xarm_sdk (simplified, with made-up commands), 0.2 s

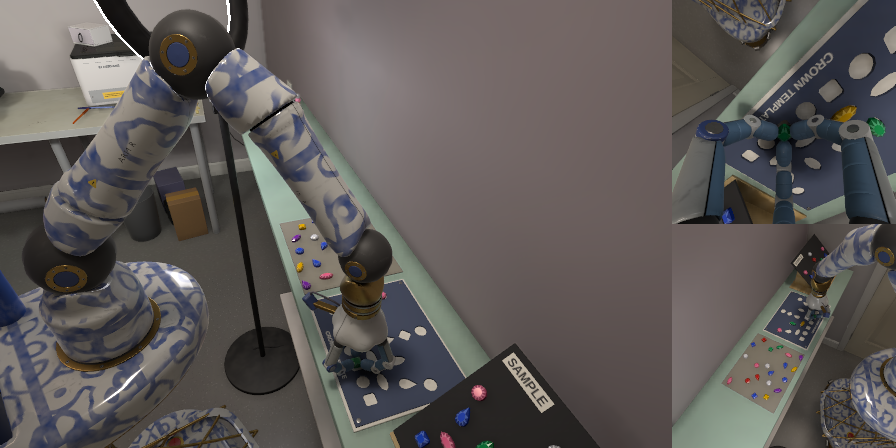R 351 -301 853, -1 0 -100, 99 -16 -1, 16, tips 0 -16 131, 14 8 132, -14 8 132. Base. Camera 43 -568 1467, 55 58 -60, 73 -68 1
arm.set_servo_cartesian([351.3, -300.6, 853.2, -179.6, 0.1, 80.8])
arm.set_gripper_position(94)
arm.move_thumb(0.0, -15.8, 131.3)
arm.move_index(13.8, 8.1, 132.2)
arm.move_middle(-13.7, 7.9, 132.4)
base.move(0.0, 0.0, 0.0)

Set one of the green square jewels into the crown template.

arm.set_servo_cartesian([351.4, -300.7, 847.1, -179.6, 0.2, 80.9])
arm.set_gripper_position(6)
arm.move_thumb(0.0, -13.0, 129.3)
arm.move_index(9.9, 5.8, 129.9)
arm.move_middle(-9.8, 5.6, 130.1)
base.move(0.1, 0.0, 0.0)
